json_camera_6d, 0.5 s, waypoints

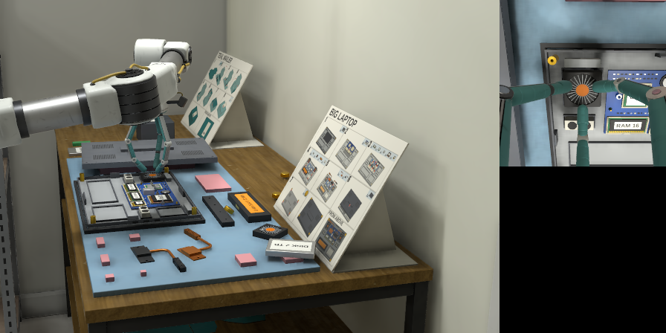R -251 3 1844, -1 97 26, -22 25 -94, 31, tips 0 -23 198, 18 11 198, -19 11 198. Base. Camera 553, 1 -96 -27
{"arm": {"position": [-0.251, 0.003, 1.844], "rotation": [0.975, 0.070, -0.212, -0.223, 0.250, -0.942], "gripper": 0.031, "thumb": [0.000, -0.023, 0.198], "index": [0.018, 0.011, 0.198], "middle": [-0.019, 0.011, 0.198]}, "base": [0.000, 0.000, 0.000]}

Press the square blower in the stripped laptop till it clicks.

{"arm": {"position": [-0.252, 0.008, 1.845], "rotation": [0.975, 0.071, -0.212, -0.223, 0.249, -0.942], "gripper": 0.032, "thumb": [0.000, -0.023, 0.199], "index": [0.020, 0.011, 0.200], "middle": [-0.020, 0.011, 0.200]}, "base": [0.000, 0.000, 0.000]}
